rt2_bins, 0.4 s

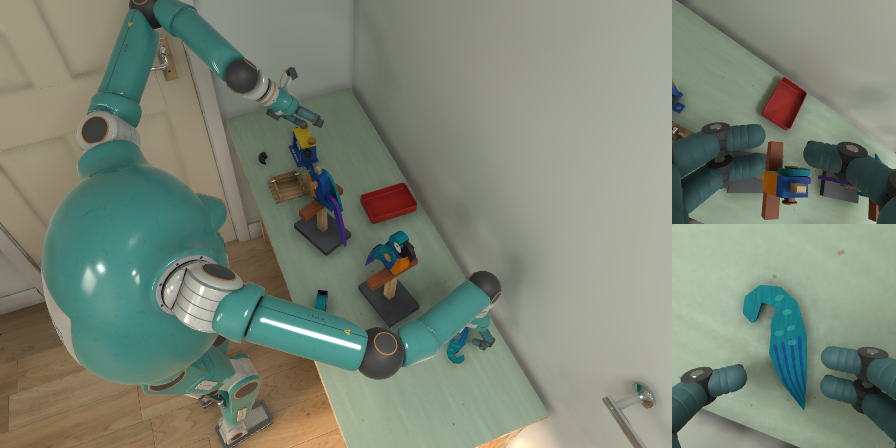R 543 -478 39, 0 -1 -100, -28 96 0, 51, tips 0 -35 131, 12 33 132, -12 33 132. L 489 82 359, 62 -19 -76, 15 -92 36, 25, tips 0 22 130, 12 -21 131, -12 -20 131. Base. Camera -30 -747 1249, 34 49 -80, 81 -59 -1

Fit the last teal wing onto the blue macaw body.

0 129 129 118 128 128 128 157 128 129 127 128 126 127 128 126 127 128 128 128 128 128 127 203 128 128 128 128 128 128 128 128 128 128 128 128
